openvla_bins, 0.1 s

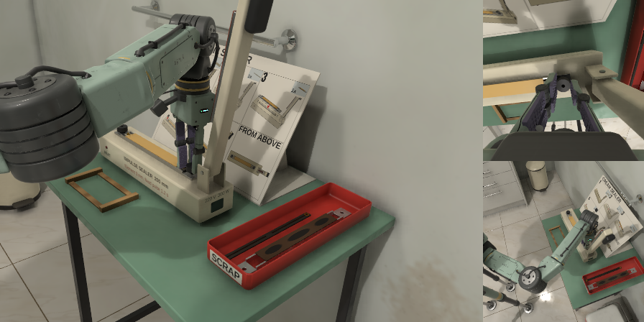R -98 0 844, -5 89 45, 59 39 -71, 23. Base. Camera 477, 5 -90 -44

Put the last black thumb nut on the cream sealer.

128 128 128 126 162 145 1 128 128 128
